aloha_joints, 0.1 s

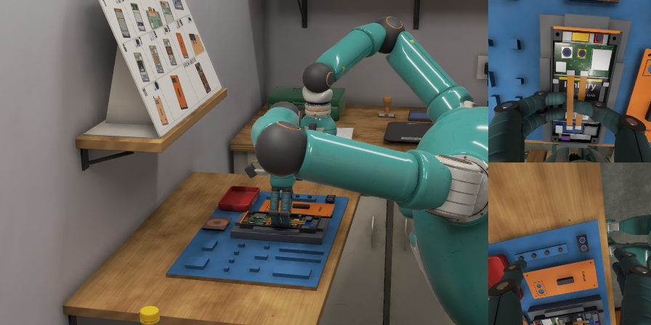R joints -24 146 69 117 -57 75 77, 386 -145 981, 0 0 -100, -99 17 0, 126, tips 0 -75 146, 12 74 147, -12 74 147. L joints 126 57 -83 115 -74 84 -5, 425 67 937, 0 0 -100, 2 -100 0, 12, tips 0 15 130, 12 -14 131, -12 -14 131. Torso joints 392. Base. Camera 89 1681 1602, 24 -92 -30, -97 -25 -2
[2.199, 0.987, -1.443, 2.002, -1.297, 1.464, -0.079, 0.09, 0.000, 0.015, 0.130, 0.012, -0.014, 0.131, -0.012, -0.014, 0.131, -0.426, 2.552, 1.204, 2.043, -0.986, 1.316, 1.349, 1.00, 0.000, -0.075, 0.146, 0.012, 0.074, 0.147, -0.012, 0.074, 0.147, 0.392, 0.000, 0.000, 0.000]

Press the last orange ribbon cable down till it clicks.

[2.202, 0.992, -1.439, 2.000, -1.292, 1.470, -0.083, 0.09, 0.000, 0.015, 0.130, 0.012, -0.014, 0.130, -0.012, -0.013, 0.131, -0.426, 2.552, 1.204, 2.043, -0.986, 1.316, 1.349, 1.00, 0.000, -0.075, 0.146, 0.012, 0.074, 0.147, -0.012, 0.074, 0.147, 0.392, 0.000, 0.000, 0.000]
